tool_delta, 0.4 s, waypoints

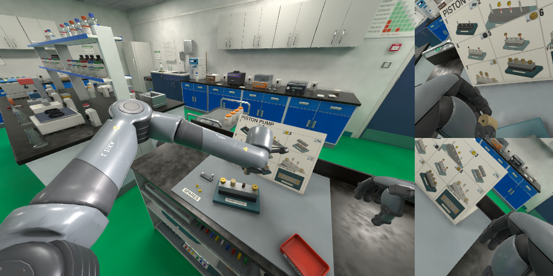R 444 358 224, 0 100 0, 40 0 92, 57, tips 17 10 124, 27 83 125, 6 84 125, -16 84 121. L 172 424 440, 1 100 -9, 3 -9 -100, 13, tips 17 -31 123, 25 -61 124, 6 -60 124, -13 -42 57. Base. Camera 583, 0 52 85, 100 0 0

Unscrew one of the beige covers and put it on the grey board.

R500501500t500500500i500500500m500500500r500500500 L525430561500496551487t501484494i499508497m500509497r500501501 B500500500
